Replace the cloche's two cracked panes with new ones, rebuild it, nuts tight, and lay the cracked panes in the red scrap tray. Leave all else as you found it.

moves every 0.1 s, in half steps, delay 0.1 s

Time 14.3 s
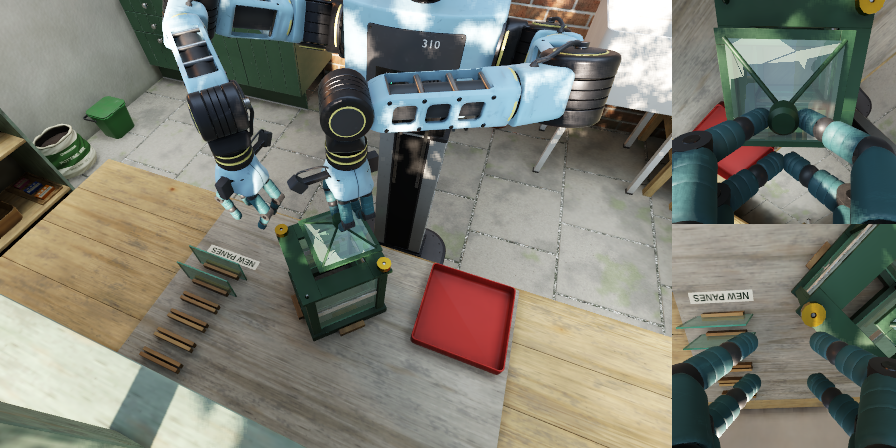C553 R456633356499600500589501455037t519473631i519527631m481527631r481473631e432572427 L501624347500600500463500593016t519516630i519483631m481494627r481506627e579573360

R525564492499502498500 L664496455e649504485
R512564497 L671510451e655516495
R504558500 L672526450e651526504
R501546502 L671540451
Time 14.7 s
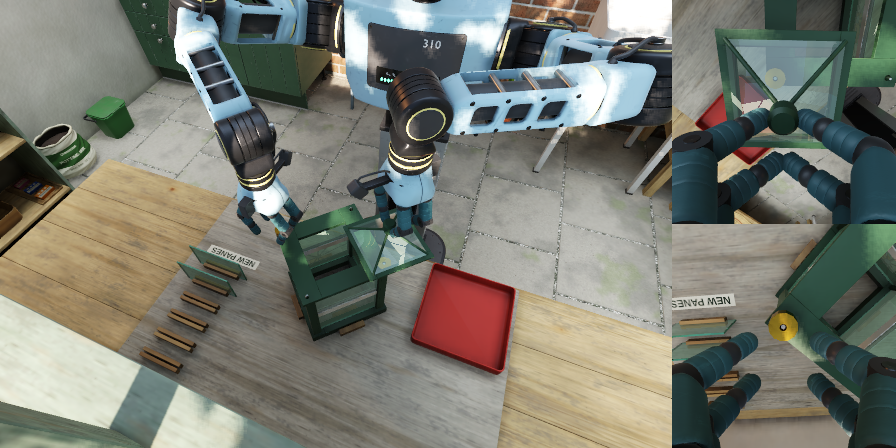C553 R461643354500600500589500454037t519473631i519527631m481527631r481473631e432575424 L525623341499600500463500593016t519515630i519483631m481494627r481505627e602575359

R502532503 L665556454
L662572456
R500506504498500501500 L656582457
L654588458
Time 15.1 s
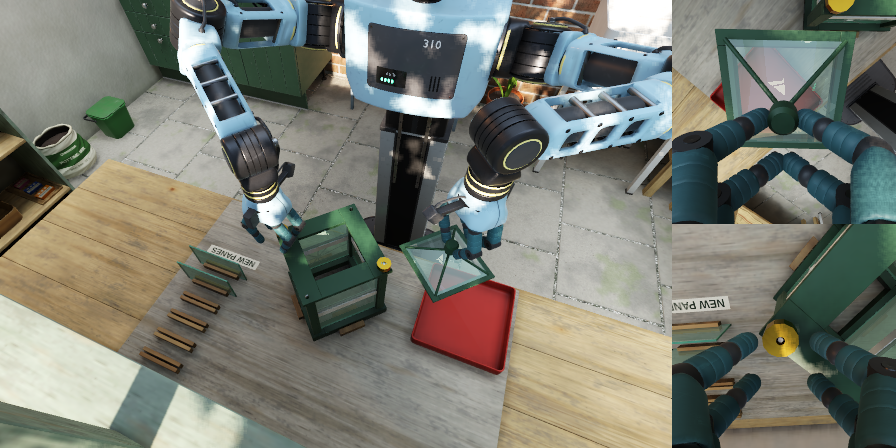C553 R461648354500600500589500454037t519473631i519527631m481527631r481473631e432576424 L549632333499600500463500593016t519515630i519483631m481494627r481505627e623582363

R499500503 L652592459
L650592459
L650594459e575542553
L650594459
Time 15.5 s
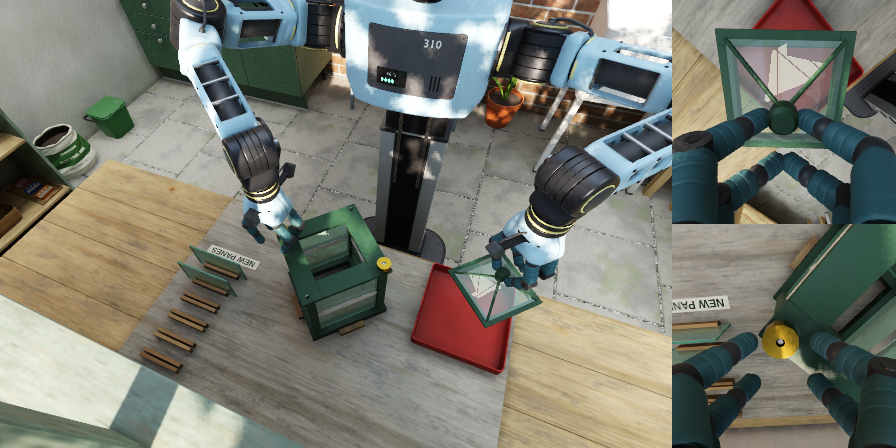C553 R461648354500600500589500454037t519473631i519527631m481527631r481473631e432576424 L572646327499600500463499593016t519515630i519483631m481494627r481505627e638590371

L650592459
L650592459
L645590459
L640586462
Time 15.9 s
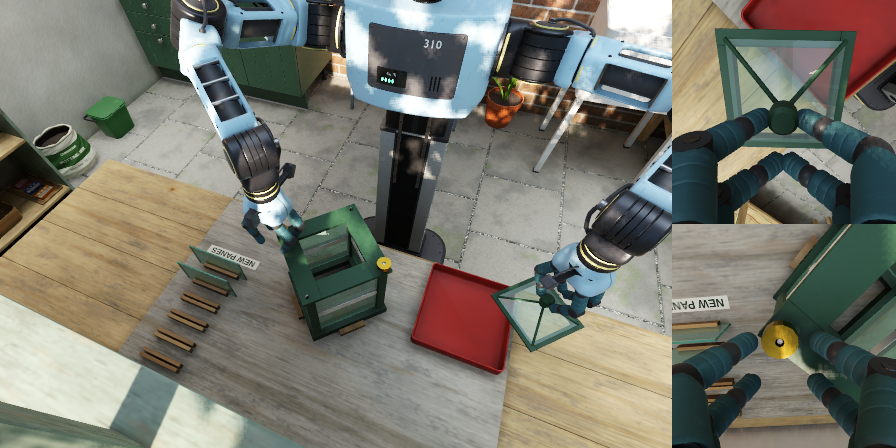C553 R461648354500600500589500454037t519473631i519527631m481527631r481473631e432577424 L595660321499600501463499593016t519515630i519483631m481494627r481505627e646596379

L618580468
L593572476
L561566485
L537562492
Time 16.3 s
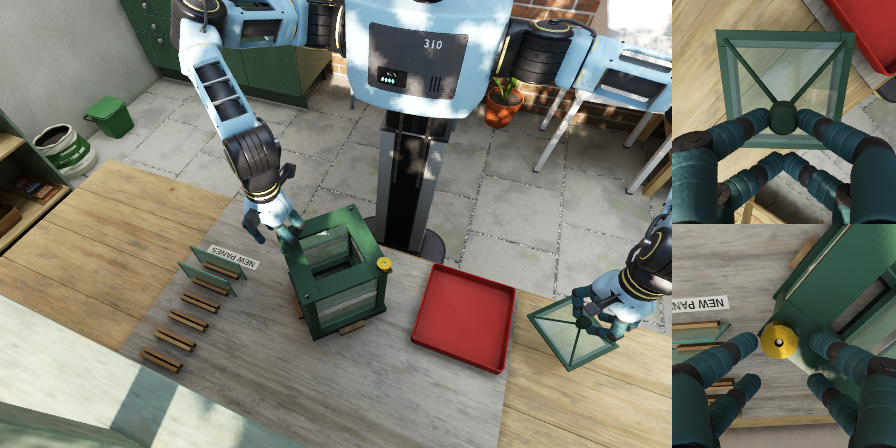C553 R461648354500600500589500454037t519473631i519527631m481527631r481473631e432577424 L613673316499600501463499593016t519515630i519483631m481494627r481505627e648599381

L520560498
L509560499
L503556501
L499548503
